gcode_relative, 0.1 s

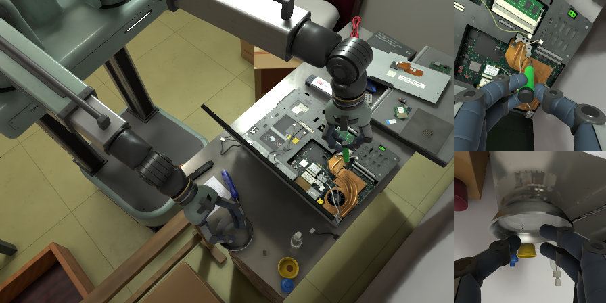R 681 -124 36, 70 10 -71, -15 99 -1, 20, tips 0 -19 146, 12 18 147, -12 18 147. L 791 172 138, 21 0 -98, 94 29 20, 6, tips 0 11 145, 12 -11 146, -12 -13 146. Camera 864 -259 828, -36 32 -87, 78 62 -10

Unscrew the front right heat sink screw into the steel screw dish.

T1 G91 G1 X0.0 Y0.0 Z0.0 A0.0 B0.0 C0.0 S20.4
T2 G91 G1 X1.6 Y0.2 Z-1.5 A-2.1 B-0.2 C9.5 S0.0
